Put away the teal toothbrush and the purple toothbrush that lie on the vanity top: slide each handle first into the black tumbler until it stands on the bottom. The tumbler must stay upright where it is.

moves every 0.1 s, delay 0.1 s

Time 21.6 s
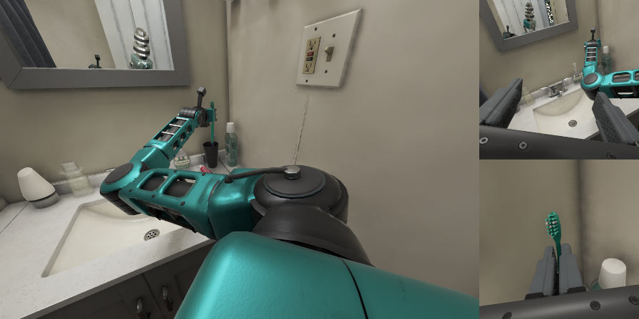C528 R472537434518511598598496482009e452549309 L433509246489507599591541507094e417561150

R501498504509503501500e500499501
R500498502
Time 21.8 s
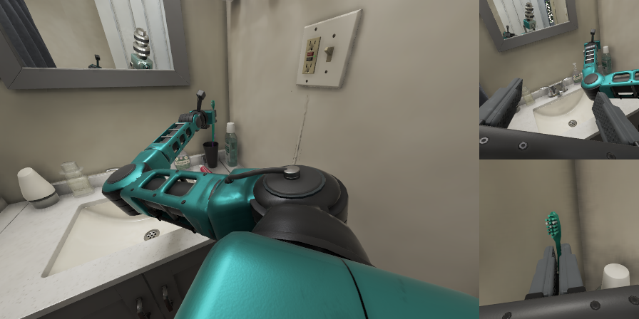C528 R471538443521502598598498479009e451551317 L433511254489507599591541507094e416563157

hold
hold
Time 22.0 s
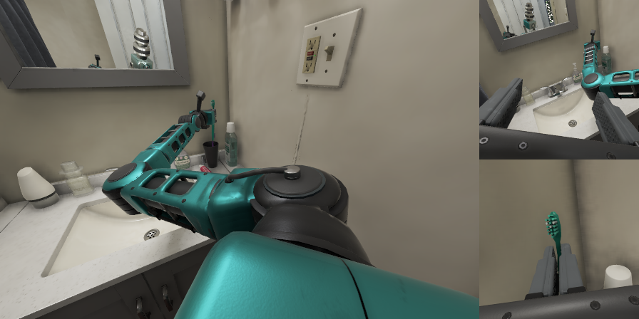C528 R472536436521500598598499479009e452549310 L433509246489507599591541507094e416561150

hold
R501511499
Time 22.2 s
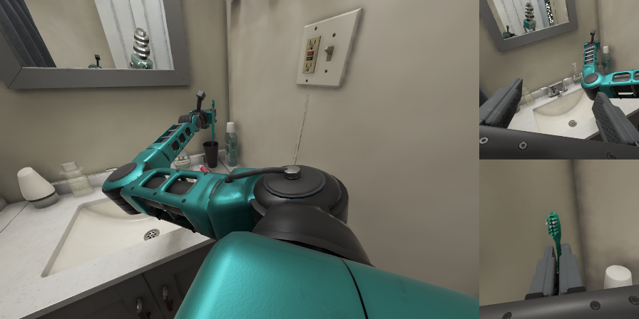C528 R472536436521500598598499479009e452549310 L433509246489507599591541507094e416561150

R501522499
R501532499501501500500
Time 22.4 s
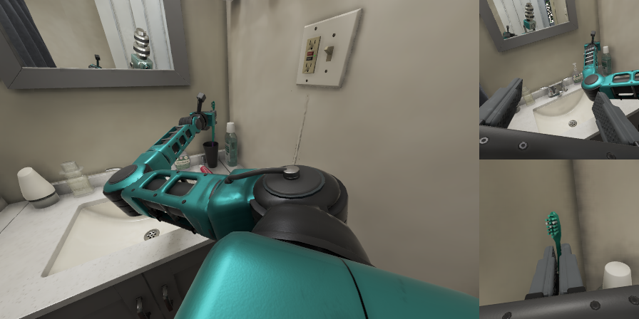C528 R472539436522500598598499478009e452550310 L433509246489507599591541507094e416561150

R501538499
R502538500
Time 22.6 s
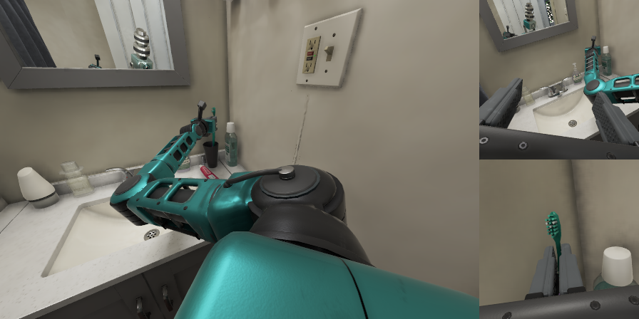C528 R472547435522500597597500478009e453556309 L433509246489507599591541507094e416561150

R501535500
R501533500
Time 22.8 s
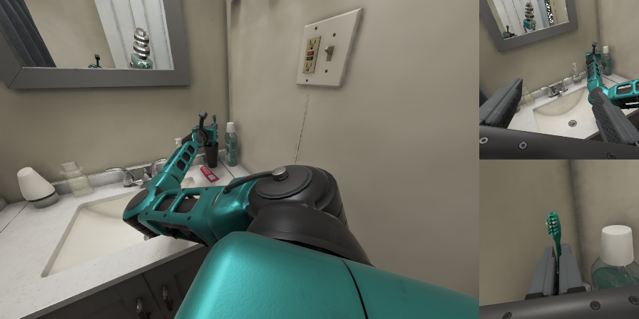C528 R472555435522499597597499478009e457564309 L433509246489507599591541507094e416561150

R500530500
R500525500
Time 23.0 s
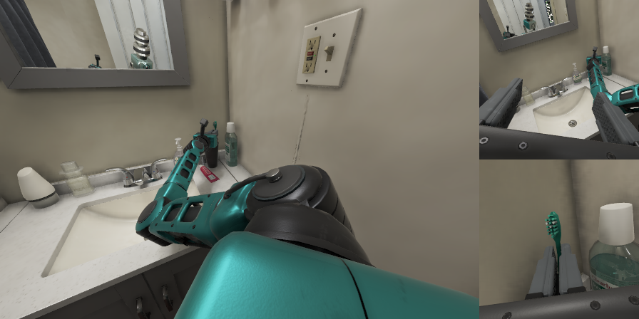C528 R473562435522500597597499478009e461572309 L433509246489507599591541507094e416561150

R500519500
R501513500
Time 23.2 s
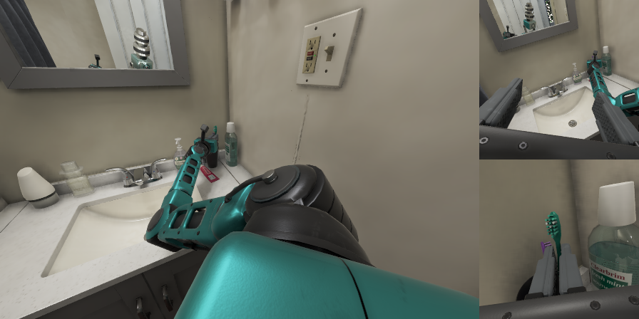C528 R472567435522500597597500478009e464577309 L433509246489507599591541507094e416561150

R500508500
R499504500
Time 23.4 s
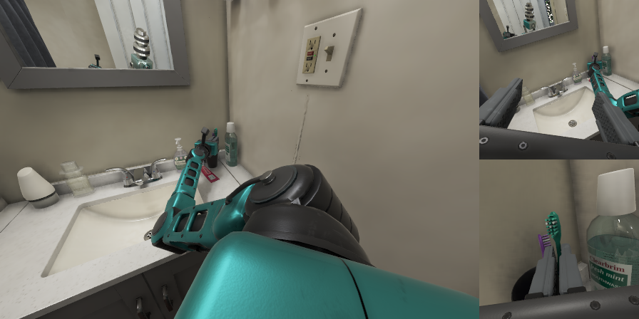C528 R473570435522500597597500478009e467579309 L433509246489507599591541507094e416561150

hold
hold
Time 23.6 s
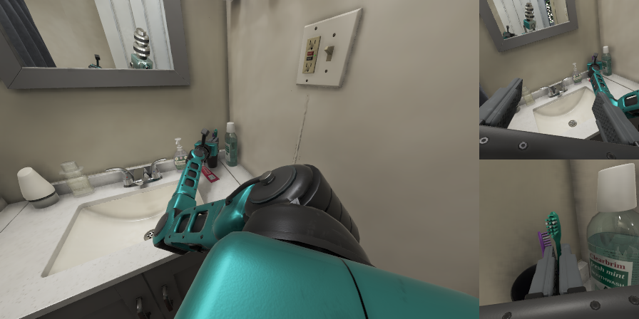C528 R472570435522500597597500478009e467580309 L433509246489507599591541507094e416561150

R500500500500501500510
R500500500500501500506
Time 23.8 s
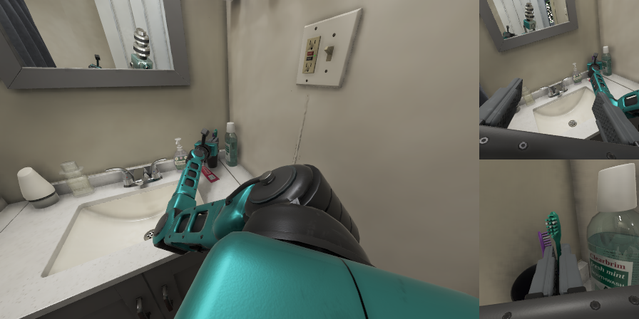C528 R472570435522500597597500478009e467580309 L433509246489507599591541507094e416561150

R500500500500500500500
hold
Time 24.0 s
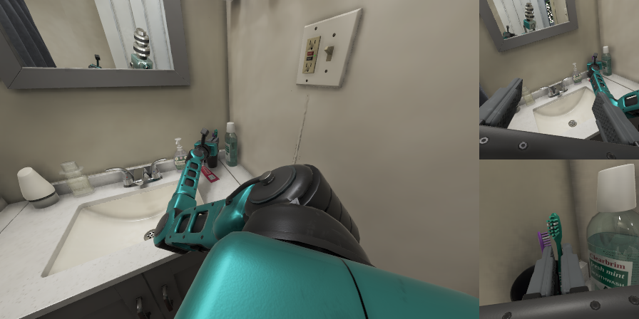C528 R472570435523500597597500477016e467580309 L433509246489507599591541507094e416561150

R500500498
R498497491499500500500
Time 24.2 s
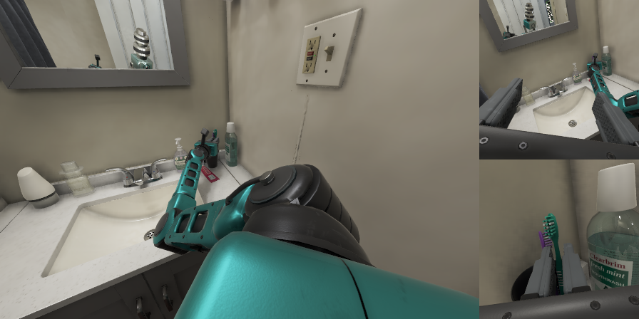C528 R472570435523500597597500477015e467580309 L433509246489507599591541507094e416561150

R496494483498500501500
R493489474493500502500
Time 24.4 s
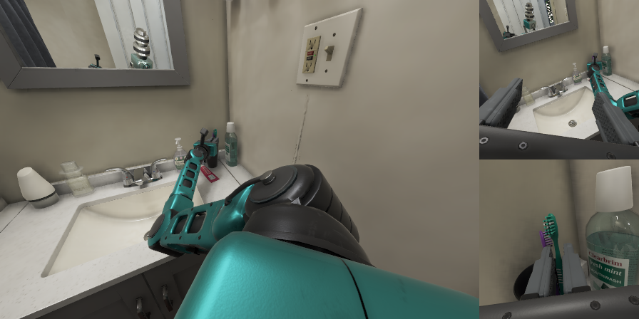C528 R472570433523501597597500477015e466579307 L433509246489507599591541507094e416561149

R490485466487500503540
R487480462484500504540e460436467
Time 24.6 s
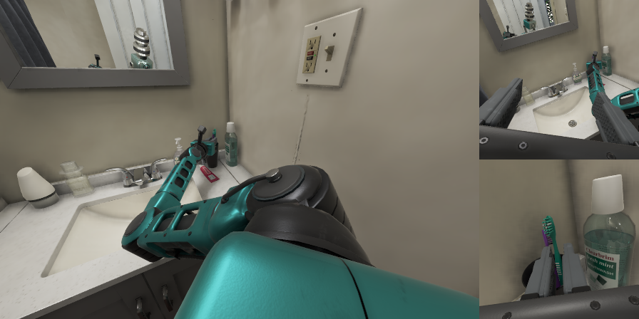C528 R470567426523508597597500477015e458573301 L433509246489507599591541507094e416561149

R487477462483500503540e475448470
R488476465483500503540e483454473
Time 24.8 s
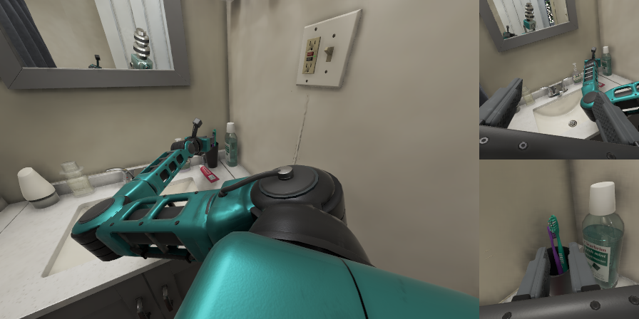C528 R467562418522520595597500477032e449558294 L433509246489507599591541507094e417561150

R488476468485500504540e489461478
R491481475488501503540
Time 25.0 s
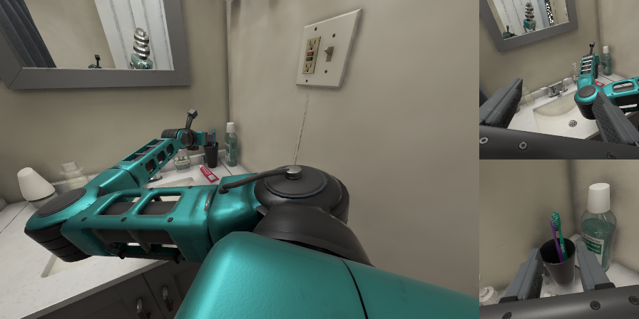C528 R464557410521532592598500478050e445548288 L433509246489507599591541507094e416561150

R495487484492501502540
R497494493496500501500
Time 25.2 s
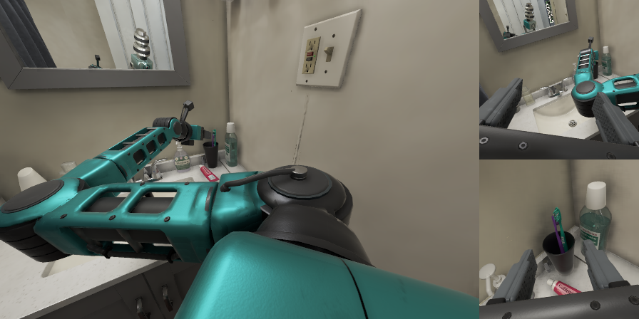C528 R463553405521540589597500477068e444542284 L433509246489507599591541507094e416561150

hold
R500500501
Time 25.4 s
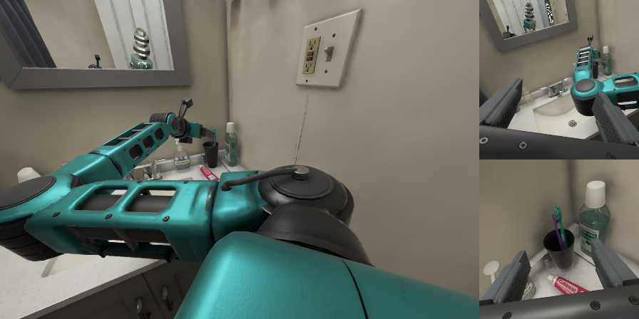C528 R462552404520542588597500478086e443539283 L433509246489507599591541507094e416561150

hold
hold
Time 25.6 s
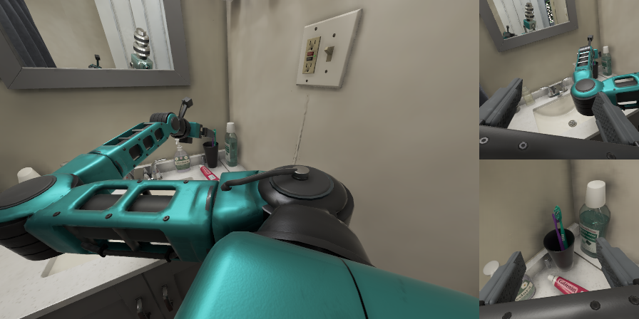C528 R462552404520542588597500478094e443539283 L433509246489507599591541507094e416561150

R500500500
hold
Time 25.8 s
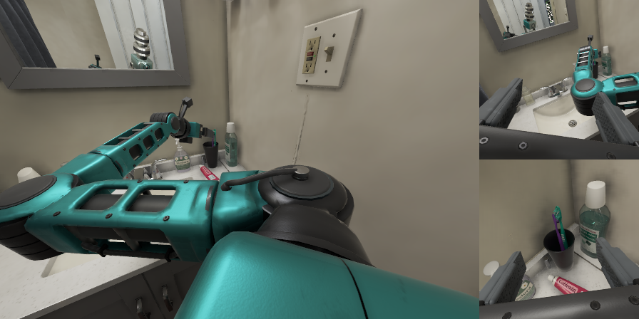C528 R462552404520542588597500478094e443539283 L433509246489507599591541507094e416561150

hold
hold
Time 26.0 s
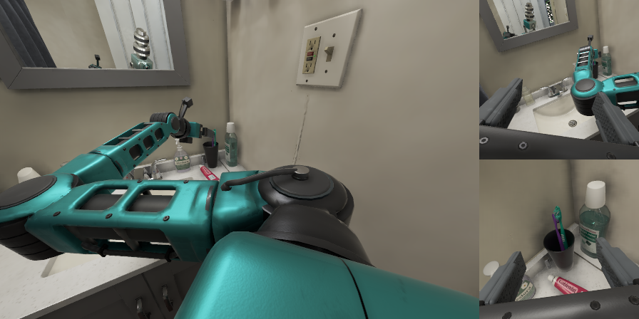C528 R462552404520542588597500477094e443539283 L433509246489507599591541507094e416561150

hold
hold
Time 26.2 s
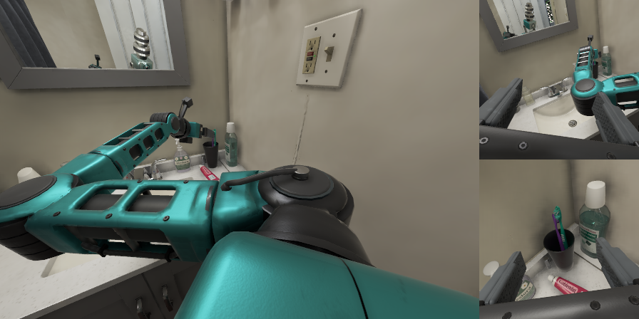C528 R462552404520542588597500477094e443539283 L433509246489507599591541507094e416561150

hold
hold
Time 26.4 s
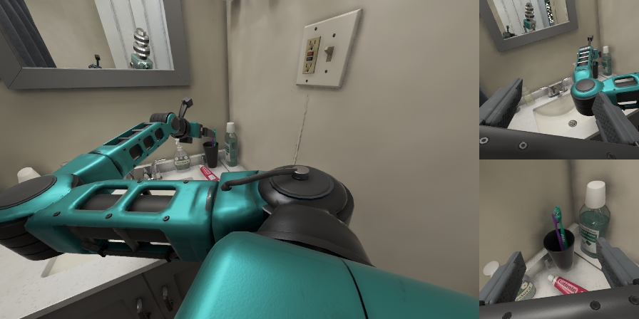C528 R462552404520542588597500477094e443539283 L433509246489507599591541507094e416561150

hold
hold
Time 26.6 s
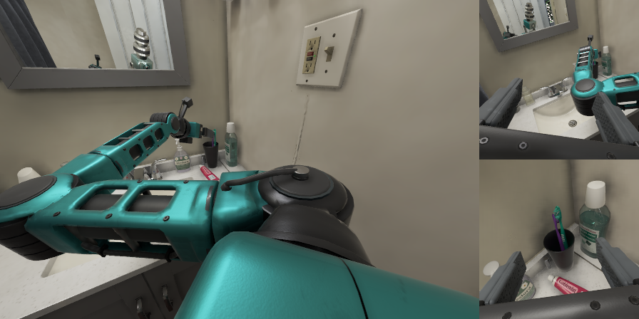C528 R462552404520542588597500477094e443539283 L433509246489507599591541507094e416561150

hold
hold
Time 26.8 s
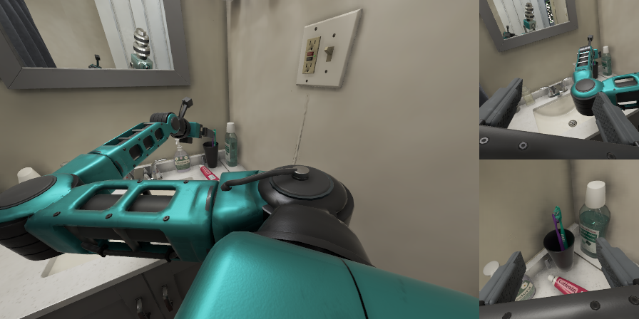C528 R462552404520542588597500477094e443539283 L433509246489507599591541507094e416561150

hold
hold
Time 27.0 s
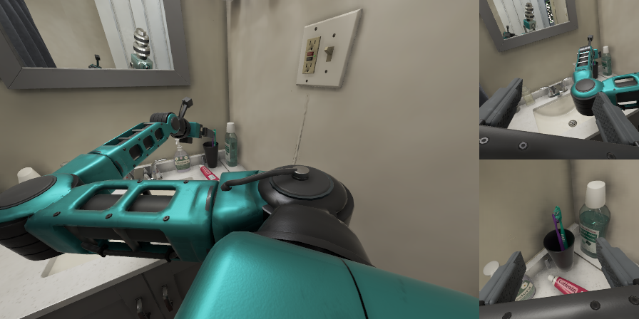C528 R462552404520542588597500477094e443539283 L433509246489507599591541507094e416561150

done
